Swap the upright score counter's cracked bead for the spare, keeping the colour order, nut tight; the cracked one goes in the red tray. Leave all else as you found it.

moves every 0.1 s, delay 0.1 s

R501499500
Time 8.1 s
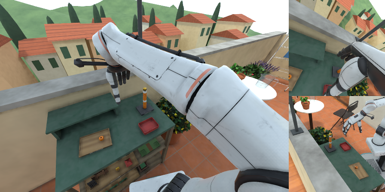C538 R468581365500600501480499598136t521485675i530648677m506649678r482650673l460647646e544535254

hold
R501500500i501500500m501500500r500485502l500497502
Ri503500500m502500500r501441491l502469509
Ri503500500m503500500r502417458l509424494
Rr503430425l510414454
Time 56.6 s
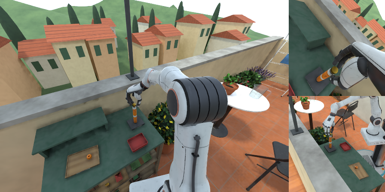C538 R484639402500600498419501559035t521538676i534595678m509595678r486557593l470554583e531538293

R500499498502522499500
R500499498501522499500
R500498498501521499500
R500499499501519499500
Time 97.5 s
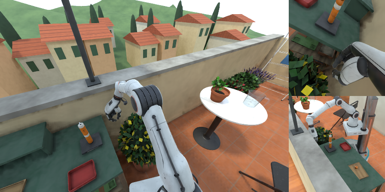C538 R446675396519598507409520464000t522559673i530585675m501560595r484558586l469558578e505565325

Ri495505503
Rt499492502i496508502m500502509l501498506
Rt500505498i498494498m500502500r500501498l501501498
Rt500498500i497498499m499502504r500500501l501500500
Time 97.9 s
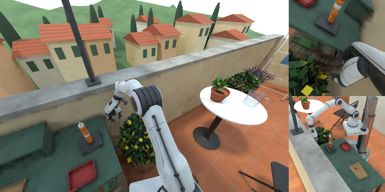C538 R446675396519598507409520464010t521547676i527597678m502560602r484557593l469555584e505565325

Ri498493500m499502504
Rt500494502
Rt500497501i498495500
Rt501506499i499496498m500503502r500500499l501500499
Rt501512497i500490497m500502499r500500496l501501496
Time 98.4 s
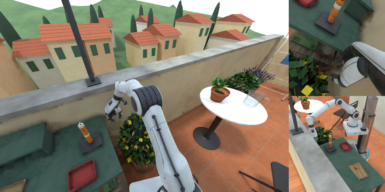C538 R446675396519598507409520464013t521544677i528597679m501559602r484557594l469555584e505565325

Rt501515496i500486496m500500496l502501496
Rm500499495r500500496l502501496
Ri500493498m500500495r500501496l501501497
Rt500501500i500497499m500500496r500501496l501501497
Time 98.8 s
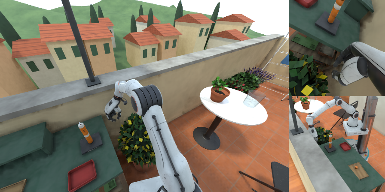C538 R446675396519598507409520464000t522558673i528587676m501559597r484557589l470556580e505565325

Ri500498500m500501497r500501496l500501497
Rt499485504i497512503m499503511r500500507l501498506
Ri497509503
hold
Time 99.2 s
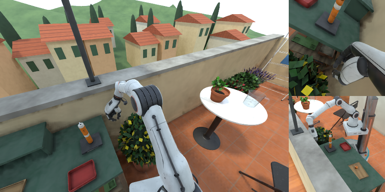C538 R446675396519598507409520464000t522556674i528587676m501559596r485557587l469557578e505565325

Ri498494500l501500502
Rt500503499i498499499m500502503l501500500
Rt501509498i499494498m500502499r500500496l501501497
Rt501514496i500488496m500501497
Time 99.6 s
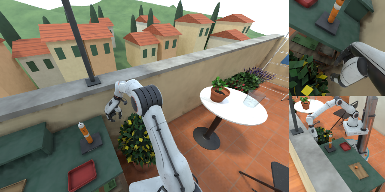C538 R446675396519598507409520464011t521546676i528597679m501560602r485557594l470555584e505565325

Rm500499495r500500496l501501496
Rm500500495r500501496l501501496
Rm500500495r500501496
Rm500500496r500501496l501501497
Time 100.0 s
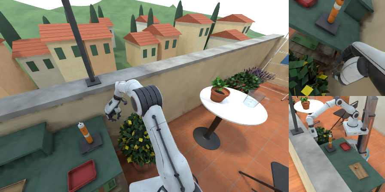C538 R446675396519598507409520464000t523559673i528587675m502559597r485557589l470557580e505565325

Rm500501497r499501496l500501497
Rm500501497r499501496l500501497
Ri499500500r500501496l500501497
Rm499502498r500501496l500501497
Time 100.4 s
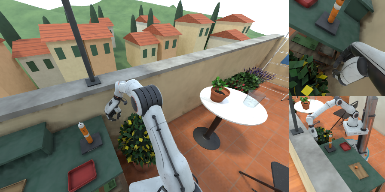C538 R446675396519598507409520464000t522560672i528585675m502561592r484558584l469559576e505565325

Ri498499500r500502497
Rm499502499
R500503499500504500500m500502499r500502498
R499508498499507501500t499485504i497511503m499499511r501498509l502496508
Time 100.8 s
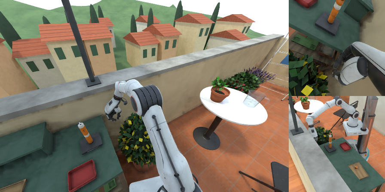C538 R446675396519598507409520464000t522560672i526585675m501562590r484560580l468560573e505565325

R499511498498509502500i497507503m499499516r501497514l501496512
R499511498497510502500
R499510498498510502500i498494500
R499510498498510503500t500502500i498497499r500500501l501500501
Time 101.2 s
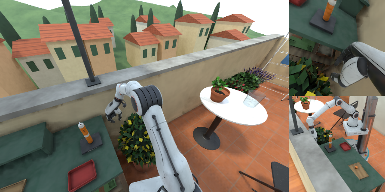C538 R445680396518598501405518476011t521546676i526598679m501559600r485557592l469555584e505565325

R499511498498510503500t501508498i499491497m500503501r500500497l501500497
R499512498498510502500t501513497i500485496m500502499r500500496l502501496
R499511498499509502500t501512496i500485496m500500496r499500496
R499510498499509503500m500500496r499500496l502501496
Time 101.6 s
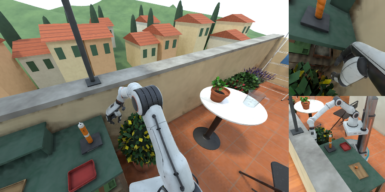C538 R443685395515599495402514490003t522552675i526595677m501559599r485557591l469556582e506566326

R499510498499510503500t500503499i500493498m500501497r499501496l501501497
R499511497499510503500m500501497r500501496l501501497
R499511498499510503500i500498500m500501498r500501496l500501497
R499512498499510503500m500502498r500501496l500501497
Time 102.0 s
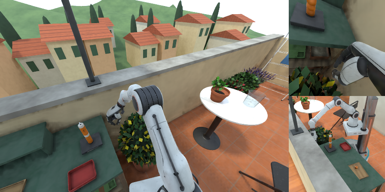C538 R442690394510599491401511504000t522559672i527586675m501559594r484558586l470557578e506566327

R498514498500510502500i499498500r500501496l500501497
R497516497502510502500i499497499m500502499r500501496l500501497
R497516498503509501500m500502499r500501497l500501497
R497516498503509501500t499485504i497510503m500501511r500498508l502497507
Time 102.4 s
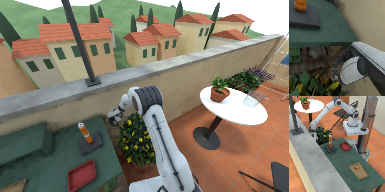C538 R441697393506599489402508519000t522560673i526585675m502560591r485559582l468559574e506567327

R496517498503509501500i497508503m499501515r500498513l502496512
R496518498503509500500i498505502
R497515498502508500500i499497500
R498512498502507501500i498496499
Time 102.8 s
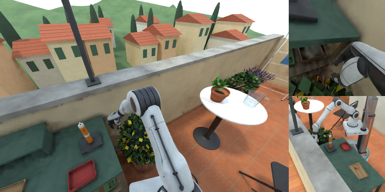C538 R439705393504600491406507533011t521546676i526598679m501559600r485557592l470555584e504568327

R499507499502504501500i498491499
Rt501505499i499495498m500503503r500500499l501500499
R500499500501500500500t501511497i500489497m500503500r500500496l501500496
Rt501514496i500485496m500501497
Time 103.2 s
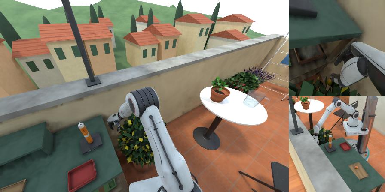C538 R438709392503600493408505539012t522545676i526598679m501559601r485557593l469555585e502569327

Rm500500496r500500496l502501496
Ri500491498m500500496r500501496l502501496
R501504500502499499500m500501497r500501496l501501496
R500509501504497498500m500501497r500501496l500501497
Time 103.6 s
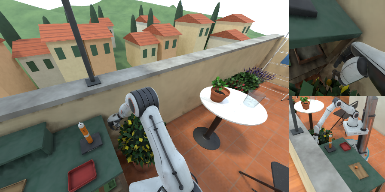C538 R438709393503600493408505539000t523559673i527587676m501559596r485558588l470556579e502568327

R498512502505496497500m500501498r500501496l500501497
R498512503506495497500m500502498r500501496l500501497
R498513501506495497500i499498500r500501496l500501497
R499513502506496498500m500502499r500501497l500501497
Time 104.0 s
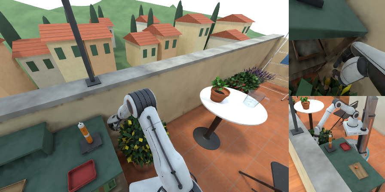C538 R437714394507600500406507534000t522560672i527585675m502560592r485559583l469558575e500571328

R499511502506496498500m500502499r500502497l500501498
R499510502505496498500i499497499m500502499l500501499
R499505501m499502499
R500501500
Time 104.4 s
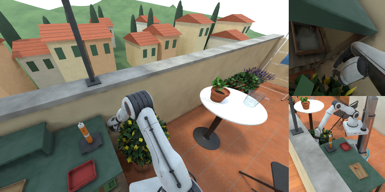C538 R437720396511599509405508529000t523560672i526584675m502562589r485561580l468559572e497574329

Rr501501499
Rm500501500
Ri501499500m498501500l499500500
Rt500496501i501501501m498500502r500499502l500499502
Rt499488503i498505502m498498507r500499505l500499504
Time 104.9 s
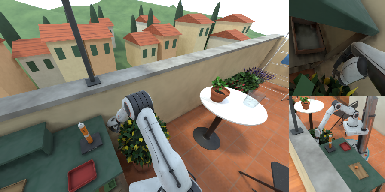C538 R436720396511599509404508529000t522560672i526583675m502563588r485562579l468559572e497574329

Rt499483504i497507503m499498512r501494510l502497510
Rt499486503i497506502m499499512r501498507l501498506
Rm499499507r500499504
Ri498497499m499502506r500500503l500500502
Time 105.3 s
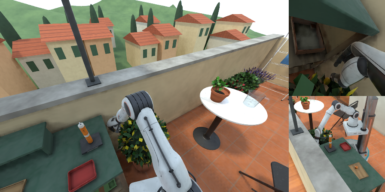C538 R436720396511599509404508529012t521544676i526595679m501560597r485557588l468556581e497574329

Rm499502505r500500503
Rm499502505r500500503l501500502
Rm499501505r500500503l501500502
Ri498496499m499501504
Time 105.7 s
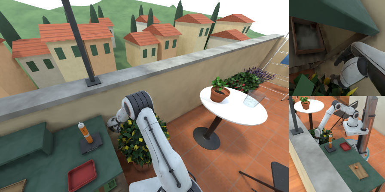C538 R436720396511599509404508529015t521541676i527596679m501559600r485557592l468556583e497574329

Rm499502504l502499501
Ri499496499m499502503l502499501
Ri499496500m499503503r499500501
Rm499502502
Rm499503503
Rm499502502r499500500
Rm499503503
Ri499495499m499502502r499500500
Rm499503503l501500500
Rm500502502
Rm500502503
Rm500502502r499500500
Rm500502503
Ri499496499m500502502
Rm500503503
Rm500502502
Rm500502503
Rm500502502
Rm500502503
Rm500502502l501500500
Rm500502503
Ri499496500m500502502
Rm500502503
Rm500502502
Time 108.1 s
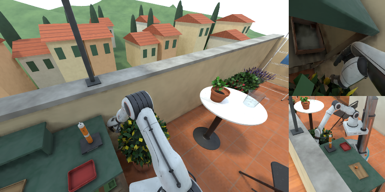C538 R436720396511599509404508529015t521541676i529596679m500558602r483557594l468555585e497574329

Ri499496499m500502503
Rm500502502
R502494498498502501500m500502503
R502487497496504502500m500502502
R503483497494504503500m500502503
R503482496493505503500i500496499m500502502
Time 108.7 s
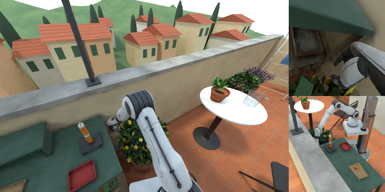C538 R437717395509599505405507532014t521541676i529595679m500558602r483557594l468555585e498573328

R504482495493505503500m500502503
R503481496494505503500m500502502
R504479497494503503500i499497500m500502503
R505476499495500502500m500502502
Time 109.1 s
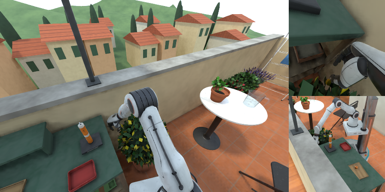C538 R438709393504600495408506538014t521541676i530594678m500559602r483557594l468555585e501569327

R507473501496497500500r501500500
R507471501496496500500
R507469502497496499500
R505467502498496499500r499500500
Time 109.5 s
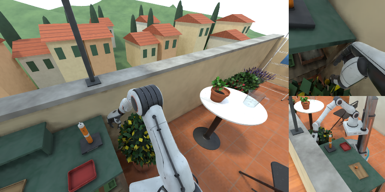C538 R440698393503599490406507534015t521541677i530595679m500559602r483557594l468555585e505564324

R502461503500498498500
R499456504502500497500
R498454504503500496500
R498455504503500496500
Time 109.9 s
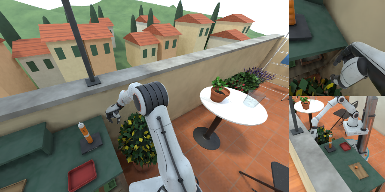C538 R441681394507599491406509532015t521541677i530595679m500559602r483557594l468555585e508558319

R498461503502500497500
R498470502501500498500
R499483501
hold
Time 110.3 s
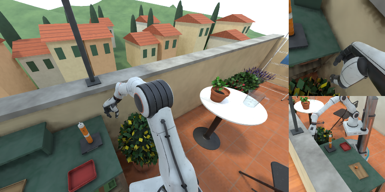C538 R440666396510599494406512533015t521541677i530595679m500559602r483557594l468555585e510552313

hold
hold
hold
Ri502496500
Rt500496501i501502501m500502505
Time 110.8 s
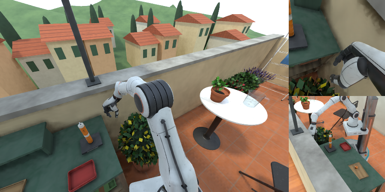C538 R440666396511599494406512533015t521541677i530595679m500559602r483557594l468555585e510552313

Rt500481503i503518503m500505524
Rt500461503i505539502m500525554
Rt500454499i508542498m503565568
Rt500463495i507526496m499583549
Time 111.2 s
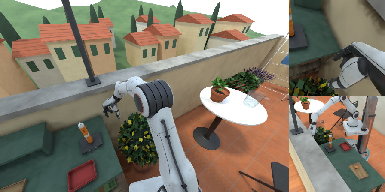C538 R440666396511599494406512533066t521512681i536627682m507571645r483557594l468555585e510552313

Ri502515496m496554518
Ri498507498m502530502
Ri496504499m503512500
Rt500501500i497498500m504499499r501500500
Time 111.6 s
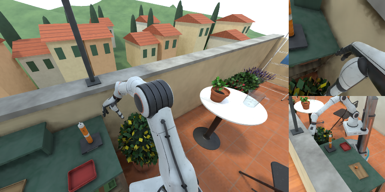C538 R440666396511599494406512533136t521484675i539648677m503645679r483557594l468555585e510552313

Rt500507501i498491501m503490499
R501500499t500512501i498489500m502489499
Rt500515501m502489500
R501501499t500513500i499492499m501487500
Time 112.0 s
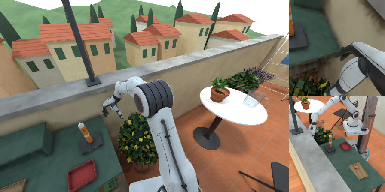C538 R440666396511599494406512533121t521494676i536636678m507637677r484557594l469555585e510552313

R501500499501500500500t500512500i499488500m501487500
R501500499t500512500i499487500m501488500l502500500
R501500500t500513500i500488500m501488500
Rt500511500i500488500m500488500
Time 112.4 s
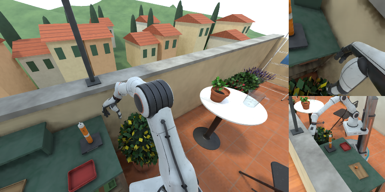C538 R440667396511599495406512533090t521510677i534623678m508620678r484557594l469555585e510552312

R501500500t500510500i500488500m500488500
R501500499t500510500i499488500m500489500
Rt500509500i499488500m500489500
R501500499t500509500i500488500m500489500
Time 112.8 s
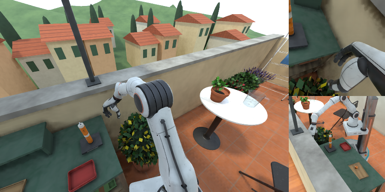C538 R440667396511599495406512533061t521524677i534607678m508605678r484557594l469555585e510552313

R501500499t500509500i500488500m500489500
R501501499t500510500i500488500m501489500
Rt500510500i500495500m501496500
R501500500t500511500i500494500m500496500
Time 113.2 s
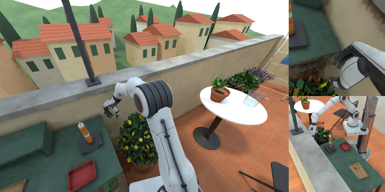C538 R440668396511599495406512533035t521535677i534592678m509591678r484557594l469555585e510552313

R501500500t500501500i500498500r500500499l501500499
R501501499t501500500m500499500l501500500
Rt500503500i500499500m500499500
R501500499t500505499i500497499l501500499
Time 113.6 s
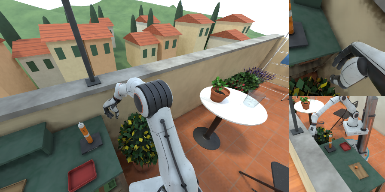C538 R440669396511599495406512533028t522540677i534589678m509589678r484557594l469555585e509553313

R501500500t500501500i500499500l501500500
Rt500501500i500499500
R501500499t500505499i499498500m500498499r500501498l501501499
R501500499t500499500i500501500m500501500r500501500l501500500
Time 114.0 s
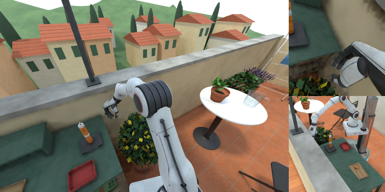C538 R440669396511599495406512533023t521543676i534587678m509588678r484557594l469555584e509553313

R501500499t500500501i500501500m500500501r499500501
R501500499t500499501m500501501r499500501
R501501499
Rr499500500
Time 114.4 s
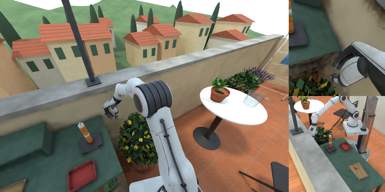C538 R440670396511599495406512533022t521545677i534588678m509588678r484557594l469555584e509553313

R501500500
R501500500
hold
R501500499
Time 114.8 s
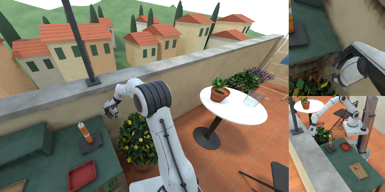C538 R440670396511599495406512533022t521545677i534588678m509588678r483557594l469555585e509553314

R501501499
hold
R501500499
R501500499
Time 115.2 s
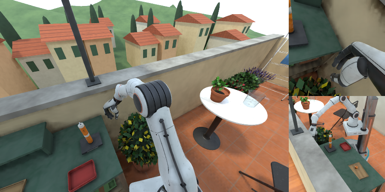C538 R440671396511599495406512533022t521545677i534588678m509588678r483557594l469555585e509553314

R501501500
hold
hold
R501499499
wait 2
R502509498500501499500
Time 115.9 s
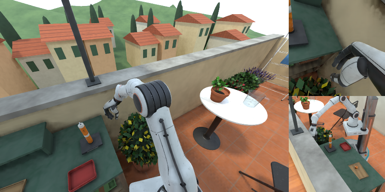C538 R440671396511599495406512533022t521545677i534588678m509588678r483557594l469555585e509554314

R503520497
R503528496500501499500
R503529497500501499500
R502531496500501498500
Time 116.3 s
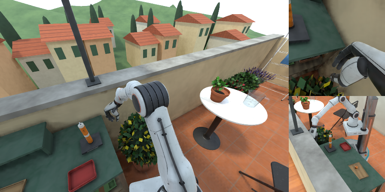C538 R441679395512599494407513534022t521545677i534588678m509588678r483557594l469555585e507556316

R502531496501501498500
R502528496501502499500
R501525496501502499500
R499523497501502499500
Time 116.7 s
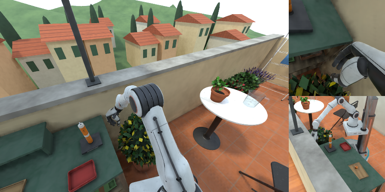C538 R441693394515599494408516536022t521545677i534588678m509588678r483557594l469555585e504561320

R498522498501503498500
R498521498501503498500
R498520498501502498500
R498519499500502498500
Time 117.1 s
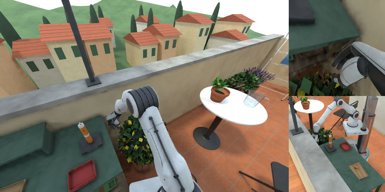C538 R440703393517598493410519540022t521545677i534588678m509588678r483557594l469555585e501565323

R498517500500502498500
R498516502499501498500
R498515504498501498500l501500500
R498515504497501497500
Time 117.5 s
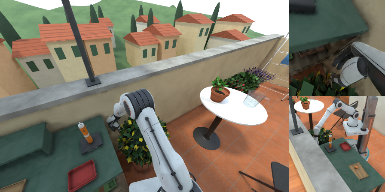C538 R439711393521597492412522542022t521545677i534588678m509588678r483557594l469555585e498571326

R498514504497500497500
R498513504498500498500
R499511503498500498500
R499506501
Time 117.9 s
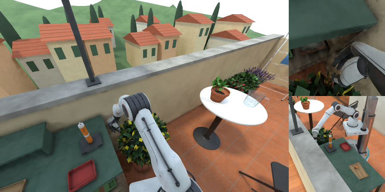C538 R439718395525596487413528541022t521545677i534588678m509588678r483557594l468555585e495578330

R500501500
hold
hold
R499502501500500499500
